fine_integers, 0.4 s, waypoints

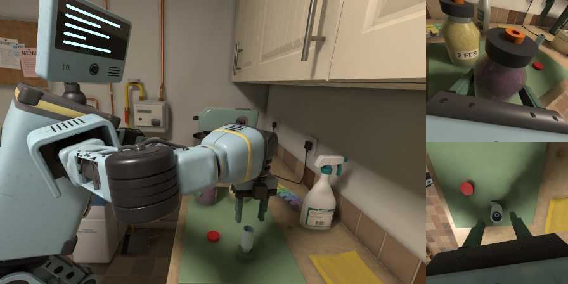R 372 -563 131, -1 0 -100, 86 -51 -1, 55. L 461 -281 66, 25 -88 -42, -96 -27 0, 86. Base. Camera -62 -856 478, 66 70 -27, 74 -67 6
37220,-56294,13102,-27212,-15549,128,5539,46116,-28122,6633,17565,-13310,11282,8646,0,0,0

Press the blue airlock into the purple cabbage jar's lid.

36970,-56858,12127,-27260,-15544,165,5539,46102,-28169,6674,17578,-13345,11287,7652,1,-4,-1
